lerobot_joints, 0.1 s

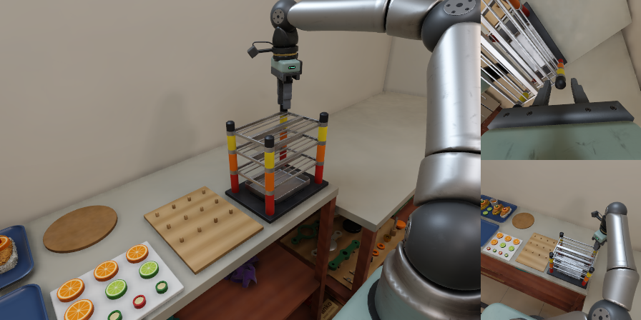R joints 70 49 85 83 -49 90 -48, 534 -215 225, 0 0 -100, 87 -50 0, 40. Torso joints 485. Base. Camera 0 391 471, 69 -55 -47, -65 -76 -5
{"j1.pos": 69.7, "j2.pos": 49.2, "j3.pos": 84.6, "j4.pos": 83.2, "j5.pos": -48.9, "j6.pos": 90.4, "j7.pos": -48.4, "grip.pos": 36, "t1.pos": 485.3, "forward.pos": 0.0, "left.pos": 0.0, "turn_left.pos": 0.0}

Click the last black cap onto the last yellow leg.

{"j1.pos": 68.3, "j2.pos": 48.1, "j3.pos": 85.8, "j4.pos": 77.8, "j5.pos": -48.1, "j6.pos": 95.1, "j7.pos": -50.1, "grip.pos": 36, "t1.pos": 485.2, "forward.pos": 0.0, "left.pos": -0.1, "turn_left.pos": 0.0}
